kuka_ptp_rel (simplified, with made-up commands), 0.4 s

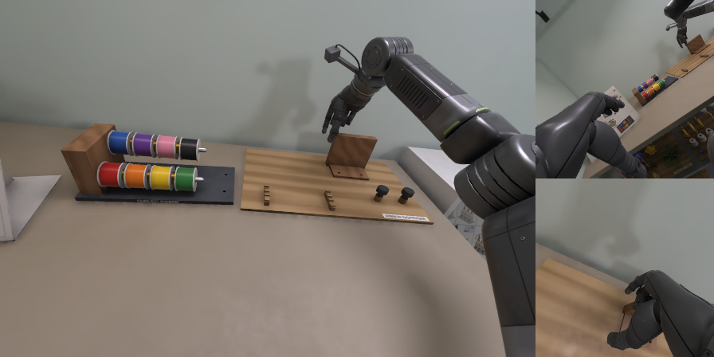R joints 129 47 -93 49 87 -81 33, 694 -447 927, -7 24 -97, 88 -45 -18, 49, tips 14 3 124, 15 90 125, 7 44 74, -10 40 66, -22 40 59. L joints 150 108 -37 128 136 -97 22, 200 330 1066, 45 -21 -87, -79 37 -50, 96, tips 15 12 123, 21 -106 124, 4 -106 125, -13 -107 122, -28 -104 102. Torso joints 98. Base. Head -24 20. Camera 240 -38 1172, 71 -39 -59, -39 -91 13

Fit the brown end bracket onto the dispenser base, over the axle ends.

R: PTP_REL {A1 2.26, A2 4.85, A3 -2.77, A4 0.84, A5 -4.98, A6 6.12, A7 -11.76}
R: GRIP(49.4)
